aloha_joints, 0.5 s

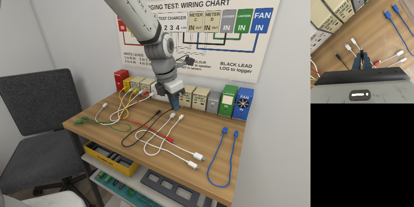R joints 51 23 114 -12 30 36, 371 -423 94, 7 -25 -97, -97 -23 -1, 9. Torso joints 426. Base. Camera -108 -260 398, 85 -16 -50, -21 -98 -5
[0.891, 0.394, 1.985, -0.209, 0.532, 0.620, 0.08, 0.426, 0.000, 0.000, 0.000]

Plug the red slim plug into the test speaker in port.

[0.980, 0.315, 2.109, -0.369, 0.590, 1.227, 0.00, 0.426, 0.000, 0.000, 0.000]
